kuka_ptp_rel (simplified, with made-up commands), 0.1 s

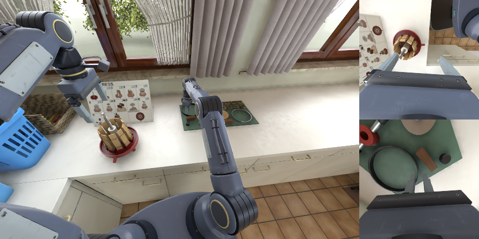R joints -4 63 -23 38 0 78 124, 666 -273 66, 0 0 -100, -76 65 0, 20. L joints -17 21 12 59 -23 109 -82, 451 162 383, -1 0 -100, -97 26 1, 110. Torso joints 583. Base. Head -17 46. Camera 51 -24 663, 66 -20 -72, -29 -96 0

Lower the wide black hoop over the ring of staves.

R: PTP_REL {A1 0.14, A2 0.10, A3 0.01, A4 0.17, A5 0.01, A6 -0.31, A7 -0.09}
